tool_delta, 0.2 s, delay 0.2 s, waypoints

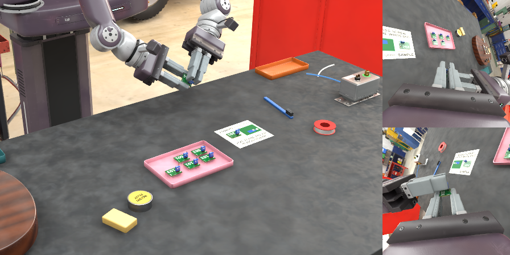R -6 615 1380, 83 54 12, -25 55 -79, 24. L 19 597 1364, -24 54 -81, -82 -55 -13, 9. Camera 1585, 1 48 88, 100 -2 0

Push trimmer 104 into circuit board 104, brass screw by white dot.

R505500499499502500490 L493498501497498500491
